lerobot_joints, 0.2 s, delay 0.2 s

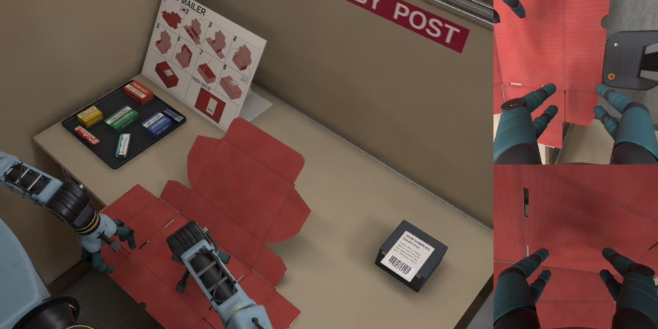R joints 63 43 -91 115 49 -65 -32, 439 -77 850, 30 21 -93, -36 93 9, 76, tips 19 -46 131, 19 45 132, -19 45 132, -19 -47 132. L joints 34 46 -72 137 36 -88 81, 313 89 857, 21 -14 -97, -98 -4 -20, 55, tips 19 36 131, 19 -36 131, -19 -36 131, -19 36 131. Torso joints 725. Base. Camera 44 -576 1919, 48 44 -76, 67 -74 0
{"right_j1.pos": 62.9, "right_j2.pos": 43.4, "right_j3.pos": -90.5, "right_j4.pos": 115.5, "right_j5.pos": 48.8, "right_j6.pos": -65.3, "right_j7.pos": -31.8, "right_grip.pos": 68, "right_thumb_x.pos": 18.6, "right_thumb_y.pos": -46.4, "right_thumb_z.pos": 131.4, "right_index_x.pos": 18.6, "right_index_y.pos": 45.5, "right_index_z.pos": 131.7, "right_middle_x.pos": -18.6, "right_middle_y.pos": 45.4, "right_middle_z.pos": 131.6, "right_ring_x.pos": -18.6, "right_ring_y.pos": -46.9, "right_ring_z.pos": 131.8, "left_j1.pos": 34.4, "left_j2.pos": 46.3, "left_j3.pos": -71.8, "left_j4.pos": 136.6, "left_j5.pos": 36.3, "left_j6.pos": -88.3, "left_j7.pos": 81.4, "left_grip.pos": 50, "left_thumb_x.pos": 18.6, "left_thumb_y.pos": 35.8, "left_thumb_z.pos": 130.9, "left_index_x.pos": 18.6, "left_index_y.pos": -35.7, "left_index_z.pos": 131.2, "left_middle_x.pos": -18.6, "left_middle_y.pos": -35.8, "left_middle_z.pos": 131.3, "left_ring_x.pos": -18.6, "left_ring_y.pos": 35.9, "left_ring_z.pos": 130.9, "t1.pos": 725.0, "forward.pos": 0.0, "left.pos": 0.0, "turn_left.pos": 0.0}

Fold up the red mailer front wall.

{"right_j1.pos": 66.3, "right_j2.pos": 32.8, "right_j3.pos": -86.8, "right_j4.pos": 97.3, "right_j5.pos": 66.6, "right_j6.pos": -80.5, "right_j7.pos": -28.2, "right_grip.pos": 62, "right_thumb_x.pos": 18.6, "right_thumb_y.pos": -43.0, "right_thumb_z.pos": 131.4, "right_index_x.pos": 18.6, "right_index_y.pos": 42.7, "right_index_z.pos": 130.8, "right_middle_x.pos": -18.6, "right_middle_y.pos": 42.6, "right_middle_z.pos": 130.6, "right_ring_x.pos": -18.6, "right_ring_y.pos": -44.1, "right_ring_z.pos": 130.9, "left_j1.pos": 32.3, "left_j2.pos": 32.9, "left_j3.pos": -92.1, "left_j4.pos": 133.3, "left_j5.pos": 2.6, "left_j6.pos": -100.5, "left_j7.pos": 92.7, "left_grip.pos": 49, "left_thumb_x.pos": 18.6, "left_thumb_y.pos": 36.3, "left_thumb_z.pos": 130.9, "left_index_x.pos": 18.6, "left_index_y.pos": -35.1, "left_index_z.pos": 131.2, "left_middle_x.pos": -18.6, "left_middle_y.pos": -36.0, "left_middle_z.pos": 131.2, "left_ring_x.pos": -18.6, "left_ring_y.pos": 35.2, "left_ring_z.pos": 130.8, "t1.pos": 724.3, "forward.pos": -0.1, "left.pos": 0.1, "turn_left.pos": 0.0}
